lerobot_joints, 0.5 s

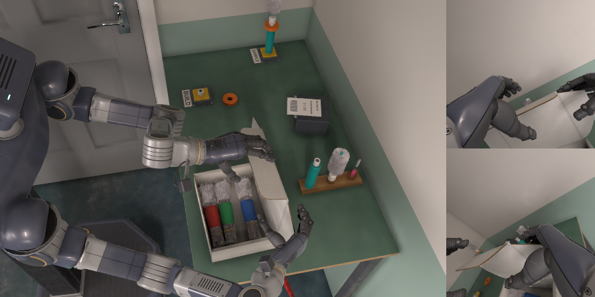R joints 12 59 21 60 63 -93 20, 640 -188 235, -8 98 -17, 100 8 0, 87, tips 15 -4 125, 21 98 126, 4 97 125, -13 98 121, -28 98 106. L joints -15 79 -49 83 -7 -100 61, 579 -94 306, 60 -5 -80, -79 -15 -59, 86, tips 15 3 125, 21 -98 125, 4 -98 126, -13 -98 122, -27 -96 107. Torso joints 462. Base. Camera 450 -630 1163, 6 57 -82, 99 -11 0
{"right_j1.pos": 12.4, "right_j2.pos": 58.8, "right_j3.pos": 20.7, "right_j4.pos": 60.2, "right_j5.pos": 63.3, "right_j6.pos": -93.0, "right_j7.pos": 19.7, "right_grip.pos": 90, "right_thumb_x.pos": 14.9, "right_thumb_y.pos": -4.2, "right_thumb_z.pos": 124.5, "right_index_x.pos": 20.7, "right_index_y.pos": 97.7, "right_index_z.pos": 125.6, "right_middle_x.pos": 4.3, "right_middle_y.pos": 97.4, "right_middle_z.pos": 125.4, "right_ring_x.pos": -12.6, "right_ring_y.pos": 98.1, "right_ring_z.pos": 121.2, "right_little_x.pos": -27.8, "right_little_y.pos": 97.6, "right_little_z.pos": 105.8, "left_j1.pos": -15.0, "left_j2.pos": 79.3, "left_j3.pos": -49.0, "left_j4.pos": 82.9, "left_j5.pos": -6.7, "left_j6.pos": -100.0, "left_j7.pos": 61.0, "left_grip.pos": 90, "left_thumb_x.pos": 14.9, "left_thumb_y.pos": 3.5, "left_thumb_z.pos": 124.6, "left_index_x.pos": 20.8, "left_index_y.pos": -97.6, "left_index_z.pos": 125.4, "left_middle_x.pos": 4.2, "left_middle_y.pos": -98.5, "left_middle_z.pos": 125.6, "left_ring_x.pos": -12.8, "left_ring_y.pos": -97.6, "left_ring_z.pos": 122.1, "left_little_x.pos": -27.0, "left_little_y.pos": -95.8, "left_little_z.pos": 106.6, "t1.pos": 461.6, "forward.pos": 0.0, "left.pos": 0.0, "turn_left.pos": 0.0}

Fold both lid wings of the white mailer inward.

{"right_j1.pos": 12.4, "right_j2.pos": 58.6, "right_j3.pos": 20.7, "right_j4.pos": 60.1, "right_j5.pos": 63.3, "right_j6.pos": -93.0, "right_j7.pos": 19.5, "right_grip.pos": 91, "right_thumb_x.pos": 15.0, "right_thumb_y.pos": -4.1, "right_thumb_z.pos": 124.6, "right_index_x.pos": 20.6, "right_index_y.pos": 97.9, "right_index_z.pos": 125.7, "right_middle_x.pos": 4.4, "right_middle_y.pos": 97.2, "right_middle_z.pos": 125.5, "right_ring_x.pos": -12.7, "right_ring_y.pos": 98.6, "right_ring_z.pos": 121.0, "right_little_x.pos": -27.7, "right_little_y.pos": 97.6, "right_little_z.pos": 105.9, "left_j1.pos": 7.5, "left_j2.pos": 61.0, "left_j3.pos": -29.6, "left_j4.pos": 104.2, "left_j5.pos": 13.6, "left_j6.pos": -90.2, "left_j7.pos": 57.8, "left_grip.pos": 90, "left_thumb_x.pos": 14.9, "left_thumb_y.pos": 3.4, "left_thumb_z.pos": 124.7, "left_index_x.pos": 20.9, "left_index_y.pos": -98.0, "left_index_z.pos": 125.4, "left_middle_x.pos": 3.9, "left_middle_y.pos": -97.4, "left_middle_z.pos": 125.3, "left_ring_x.pos": -12.8, "left_ring_y.pos": -97.8, "left_ring_z.pos": 122.0, "left_little_x.pos": -27.5, "left_little_y.pos": -97.8, "left_little_z.pos": 105.6, "t1.pos": 462.7, "forward.pos": 0.1, "left.pos": 0.0, "turn_left.pos": 0.0}
